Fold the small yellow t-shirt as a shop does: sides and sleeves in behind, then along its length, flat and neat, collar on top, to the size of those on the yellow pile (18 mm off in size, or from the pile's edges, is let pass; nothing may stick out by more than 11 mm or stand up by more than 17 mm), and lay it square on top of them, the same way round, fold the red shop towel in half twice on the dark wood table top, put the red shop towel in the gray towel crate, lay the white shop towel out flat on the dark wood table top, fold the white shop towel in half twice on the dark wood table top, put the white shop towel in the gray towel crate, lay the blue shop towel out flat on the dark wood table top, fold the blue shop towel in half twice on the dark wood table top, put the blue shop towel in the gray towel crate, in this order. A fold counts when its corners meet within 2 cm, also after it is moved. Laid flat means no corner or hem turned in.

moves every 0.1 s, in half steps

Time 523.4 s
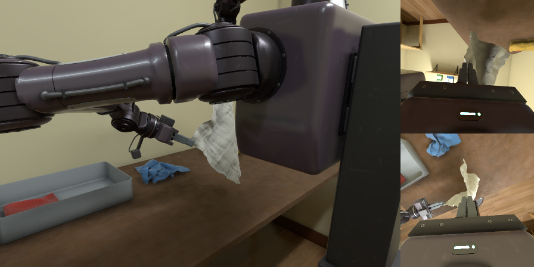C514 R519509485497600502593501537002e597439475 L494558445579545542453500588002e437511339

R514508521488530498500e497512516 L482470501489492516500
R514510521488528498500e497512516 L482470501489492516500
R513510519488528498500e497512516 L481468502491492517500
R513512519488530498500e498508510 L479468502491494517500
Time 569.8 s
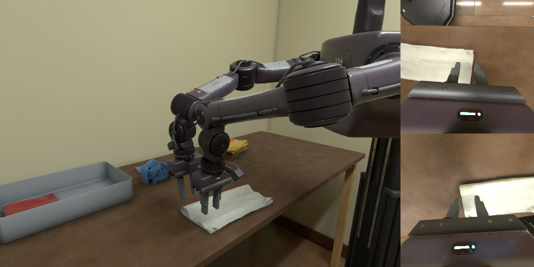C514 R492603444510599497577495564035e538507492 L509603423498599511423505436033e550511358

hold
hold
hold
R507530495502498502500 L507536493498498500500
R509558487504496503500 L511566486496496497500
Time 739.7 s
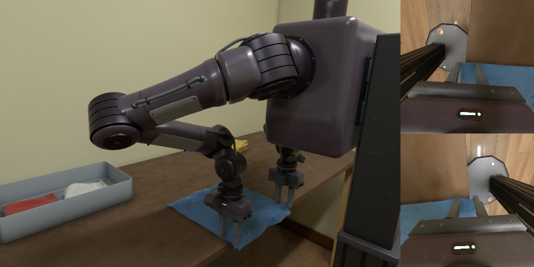C514 R575618461501600497570497429033e608527526 L523618410503600499430503571035e460527373

R497502504 L497502504
R495502505 L493502507e497492506
R492502509 L490502508
R492502509 L490502510
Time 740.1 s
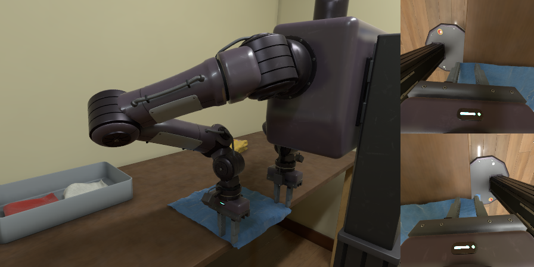C514 R574618462501600496570497429032e608527526 L522618412504600499430503571034e460526374

R492502509 L490502510
R490502508 L492502509
R490502510 L492502509
R490502510502500502500 L490502508502500502500
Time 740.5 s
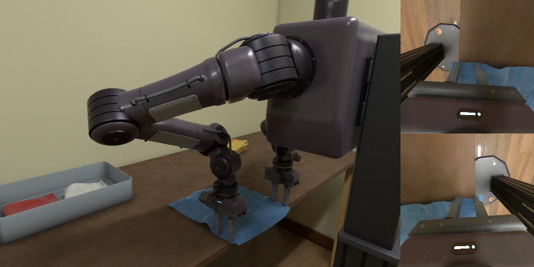C514 R572618464501600496570497429032e608526527 L520618414503600499430503571034e460526374

R490502510 L490502510
R490502510502500502500 L492502511502500502500
R490502510 L492502511504500503500
R490502510504500503500 L490502508
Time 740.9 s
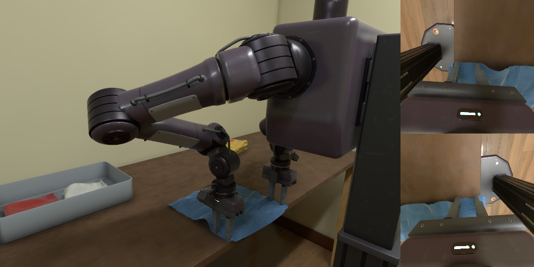C514 R570618466499600498571499429032e609525527 L518618416502600501430501571035e460525374

R490502510 L490502508
R492502509 L493502507502498502500
R495502507 L495502505
R497502506502502502500 L497502504
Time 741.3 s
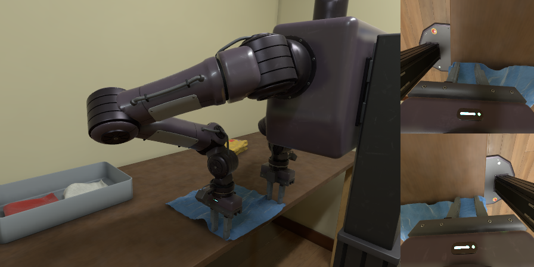C514 R569618467499600499571500429032e608525527 L517618417501600501429500571035e460525374

hold
hold
hold
R500504500
L500504500
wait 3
L500502500
hold
hold
R503504496500500498500 L503502496500500498500
R507504493498500498500 L505502493498500498500
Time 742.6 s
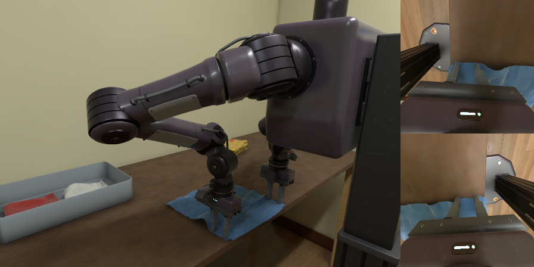C514 R569618467499600499570500429032e608525527 L517618417501600501429500571035e460525374

R510502492496500497500 L508502491496502497500
R512502490497498495500 L510502490496502497500
R511504488497498495500 L511502488497500495500
R510504490497500495500 L511502488497500495500
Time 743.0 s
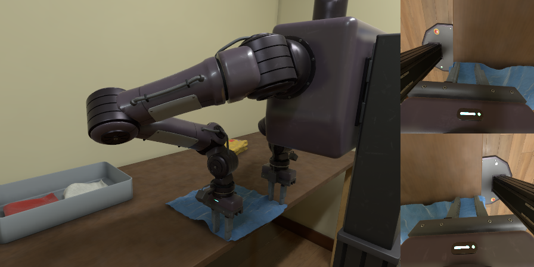C514 R570618466501600497571497429033e608526527 L518618415503600499430503571035e460525374

R508504491496500497497
R505504495498500498496
R505504497498500498509
R502504498
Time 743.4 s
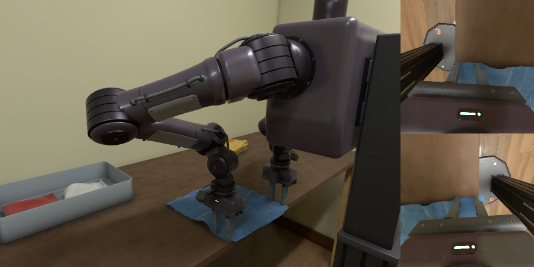C514 R571618465502600496571496429029e608526527 L519618415504600499430503572035e460525373

hold
hold
hold
hold
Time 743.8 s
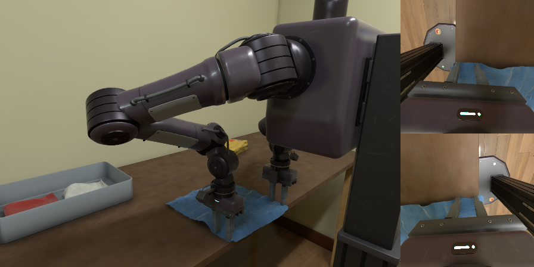C514 R571618465502600496571496429032e608526527 L519618415504600499430503572035e460525373

hold
R502504498500500500503 L503502496498500498503
R503504496500500500507 L503502494498500498507
R503504496 L505502495
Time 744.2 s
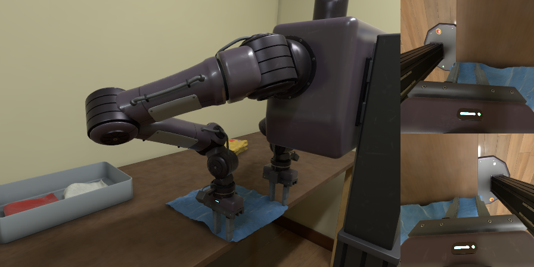C514 R571618464502600496571496429039e608526527 L519618414504600499430504572035e460525373

R503504496498500498504 L505502495498498500512
R505504495 L505502493
R505504497500500500505 L505504495500500500506
R505504495 L505504495
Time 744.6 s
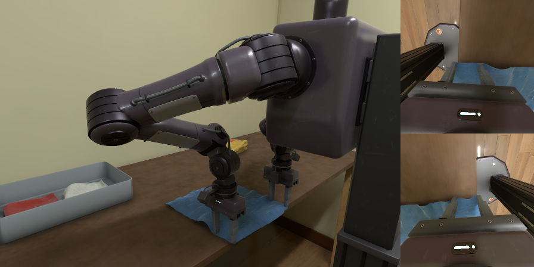C514 R572618464502600496571496429048e608526526 L520618414504600499430504571052e460526373

R505504495 L505502495
L505502493
R505504495
hold
